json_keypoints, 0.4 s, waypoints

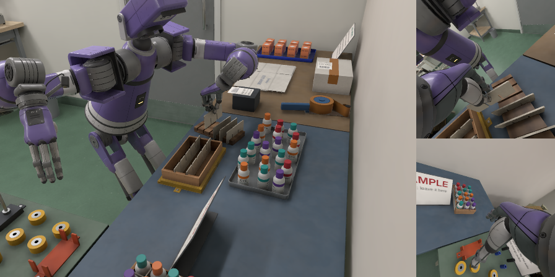R 330 -540 274, 0 -1 -100, 86 -50 0, 96, tips 15 -12 123, 21 106 124, 4 106 125, -13 107 122. L 321 127 127, 0 0 -100, 100 6 0, 0, tips 15 -39 124, 24 -52 126, 7 -53 126, -10 -41 59. Base. Camera 1018 -839 741, -51 68 -53, 81 59 -2
{"right": {"points": [330.0, -539.1, 393.7, 279.8, -510.6, 273.6, 380.1, -568.9, 273.9], "thumb": [15.0, -12.0, 123.1], "index": [21.1, 105.6, 124.2], "middle": [4.0, 106.3, 125.3], "ring": [-12.5, 106.7, 121.6]}, "left": {"points": [320.8, 127.2, 247.2, 331.3, 127.8, 127.2, 311.3, 126.6, 127.1], "thumb": [14.9, -39.3, 124.5], "index": [24.0, -52.3, 125.7], "middle": [6.8, -52.7, 125.6], "ring": [-10.2, -40.6, 59.5]}, "base": [0.0, 0.0, 0.000]}

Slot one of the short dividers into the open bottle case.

{"right": {"points": [330.1, -539.2, 393.5, 279.9, -510.7, 273.4, 380.2, -568.9, 273.7]}, "left": {"points": [334.7, 84.2, 254.1, 343.4, 86.2, 134.0, 324.6, 79.2, 134.2], "thumb": [16.9, -52.3, 119.5], "index": [21.7, -45.8, 123.4], "middle": [6.0, -46.0, 122.3], "ring": [-10.3, -42.4, 56.0]}, "base": [0.0, -0.1, 0.000]}
